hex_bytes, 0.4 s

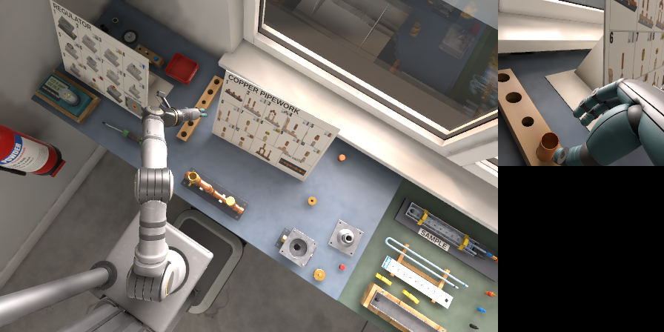R -187 1092 426, 2 91 41, 100 -1 -3, 39, tips 13 13 105, 18 65 105, 4 65 106. Base. Camera 1176, 2 98 19, 100 -2 0

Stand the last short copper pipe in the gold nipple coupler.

8107F483380D7FB7F4808800800800800800800800800800800800800
